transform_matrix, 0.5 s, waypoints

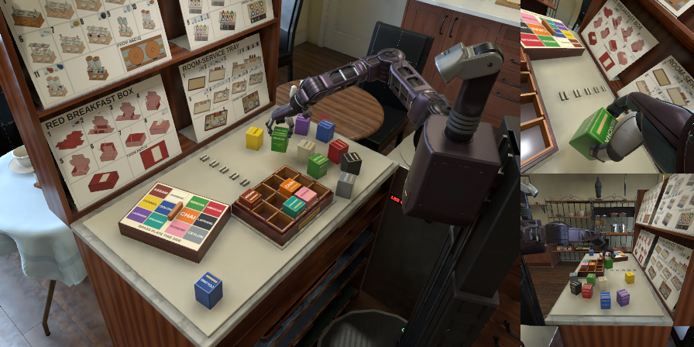R 521 -270 167, 0 -1 -100, 100 5 0, 47, tips 13 9 104, 19 68 105, 5 68 105, -8 35 47, -18 34 43. Base. Camera 277 918 994, 19 -74 -64, -96 -28 3
matrix: -0.047 0.999 -0.003 0.521 0.999 0.047 -0.007 -0.270 -0.007 -0.004 -1.000 0.167; gripper: 0.047; thumb: 0.013 0.009 0.104; index: 0.019 0.068 0.105; middle: 0.005 0.068 0.105; ring: -0.008 0.035 0.047; little: -0.018 0.034 0.043
base: 0.000 0.000 0.000

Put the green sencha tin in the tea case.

matrix: -0.651 0.759 -0.007 0.507 0.759 0.651 0.002 -0.184 0.006 -0.004 -1.000 0.165; gripper: 0.032; thumb: 0.014 0.031 0.101; index: 0.019 0.058 0.104; middle: 0.005 0.057 0.103
